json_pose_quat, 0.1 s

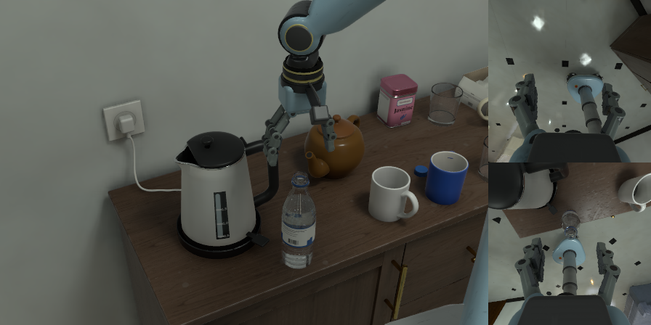R 411 -517 265, 0 0 -100, -76 -65 1, 88. L 614 241 253, 0 0 -100, 0 -100 0, 104. Camera 118 247 849, 37 -71 -59, -89 -45 -3
{"right": {"position": [0.411, -0.517, 0.265], "rotation": [0.002, 0.908, -0.420, -0.001], "gripper": 0.088}, "left": {"position": [0.614, 0.241, 0.253], "rotation": [0.000, 1.000, 0.000, -0.001], "gripper": 0.104}}

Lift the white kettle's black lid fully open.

{"right": {"position": [0.411, -0.518, 0.265]}}
